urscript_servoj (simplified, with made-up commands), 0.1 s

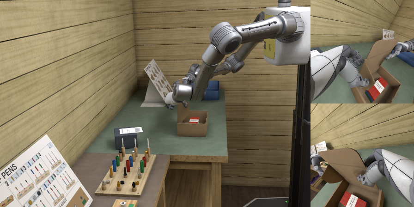R joints 19 42 -45 113 33 -32 80, 588 -78 176, -2 82 -57, 100 0 -3, 3, tips 16 37 133, 24 56 134, 6 56 135, -11 56 129. L joints 79 51 -124 96 59 24 79, 604 94 176, -38 -67 -64, -87 50 -1, 55, tips 13 -15 134, 25 -86 135, 6 -86 135, -11 -87 131. Torso joints 914. Base. Camera 648 1961 720, 4 -96 -27, -100 -3 -5
right: servoj([0.3324, 0.7316, -0.7840, 1.9706, 0.5733, -0.5567, 1.3936])
right: rq_move(247)
right: set_thumb([0.016, 0.037, 0.133])
right: set_index([0.024, 0.056, 0.134])
right: set_middle([0.006, 0.056, 0.135])
right: set_ring([-0.011, 0.056, 0.129])
left: servoj([1.3802, 0.8986, -2.1614, 1.6841, 1.0326, 0.4261, 1.3716])
left: rq_move(119)
left: set_thumb([0.013, -0.015, 0.134])
left: set_index([0.025, -0.086, 0.135])
left: set_middle([0.006, -0.086, 0.135])
left: set_ring([-0.011, -0.087, 0.131])
set_torso([0.914])
set_base([0.000, 0.000, 0.0000])

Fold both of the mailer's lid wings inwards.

right: servoj([0.3331, 0.7310, -0.7864, 1.9690, 0.5739, -0.5588, 1.3930])
right: rq_move(255)
right: set_thumb([0.010, 0.065, 0.122])
right: set_index([0.021, 0.041, 0.128])
right: set_middle([0.006, 0.043, 0.129])
left: servoj([1.3642, 0.9027, -2.1363, 1.6920, 1.0495, 0.4141, 1.3598])
left: rq_move(135)
left: set_thumb([0.014, -0.019, 0.134])
left: set_index([0.025, -0.083, 0.136])
left: set_middle([0.006, -0.083, 0.135])
left: set_ring([-0.011, -0.083, 0.131])
set_base([0.000, 0.000, 0.0004])
